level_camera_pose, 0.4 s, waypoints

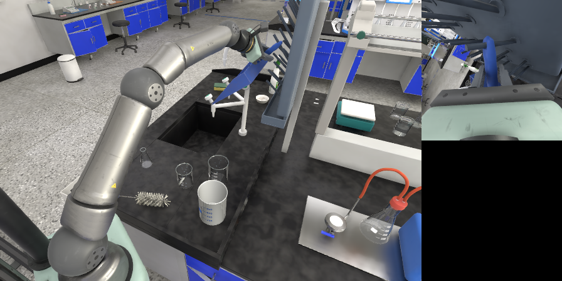R 219 313 886, 75 46 48, 19 54 -82, 30. Base. Camera 844, 0 64 77, 100 0 0
R555578472575546548519554418030 B500500500

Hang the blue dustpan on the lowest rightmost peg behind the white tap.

R556580471575546548519554418000
